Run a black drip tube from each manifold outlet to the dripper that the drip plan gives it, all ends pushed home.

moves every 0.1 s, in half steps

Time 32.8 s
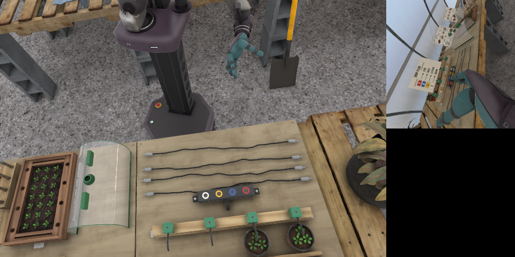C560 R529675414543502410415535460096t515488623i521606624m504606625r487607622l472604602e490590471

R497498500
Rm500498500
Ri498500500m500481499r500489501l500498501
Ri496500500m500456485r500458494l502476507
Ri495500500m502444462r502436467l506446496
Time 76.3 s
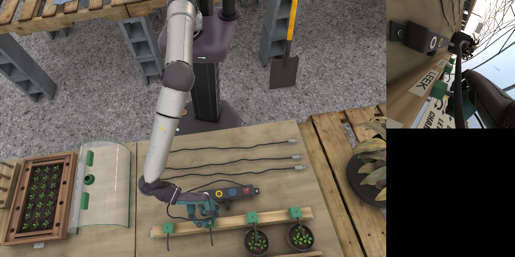C560 R488711280545530416589497546008t514531606i518562608m506545564r490543557l478541551e471641374

Rt504497501m500498507r500498507l501498506
Rt502501500m500500506r500500504l501500503
Rt501503500m500500504r500500504l500500503
Rm500500503r500500502l500500502
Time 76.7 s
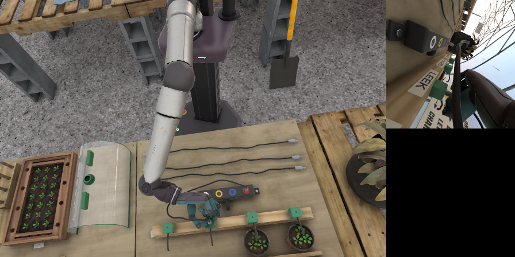C560 R489711280545530416589497546010t517529606i517564608m506544572r490541563l478540557e471641374

R500498503m500500502r500500502
hold
Rr500500501l501500501
Rr500499501
R497498505t500497500i500502500l501500501
R489492522502504499500r500499501
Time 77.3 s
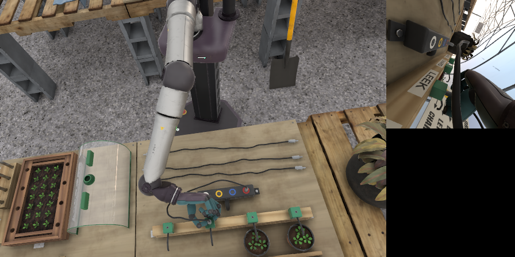C560 R488711280545530416589497546011t517529607i517565608m506544574r490541565l479539559e471641374

R479484540503508497500
R471470560507518497500
R466462569511528494500
R467458573515536493500
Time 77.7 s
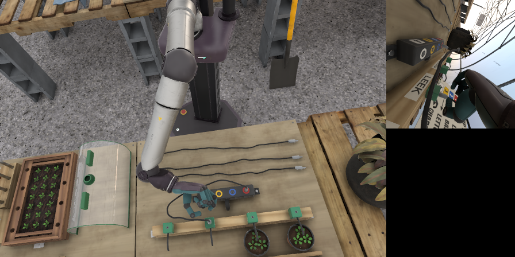C560 R484707288537532413593493537013t517527607i517566608m506544574r490540566l479539559e474630375

R470460574517542492500
R468462572518544491500
R467466570518546491500
R461470570518546491500
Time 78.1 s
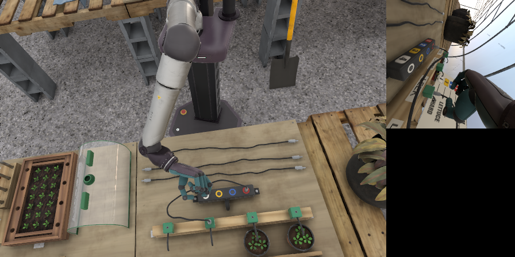C560 R478702299517539410598486512013t517527607i517566608m506544574r490540566l479539559e478614379

R460472568518546491500
R456476566518546491500
R454478563518548491500
R447484558518548491500e511444532
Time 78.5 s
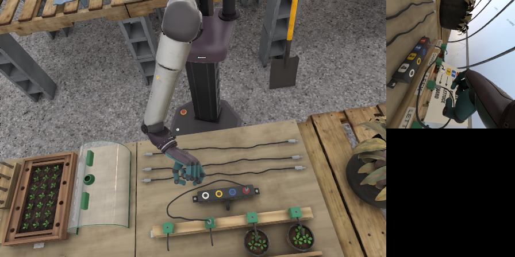C560 R472699307499547412598482489013t517527607i517566608m506544574r490540566l479539559e479602385

R442488555518548491500
R437494549518548491500
R434498543518546491500
R432504537518546491500
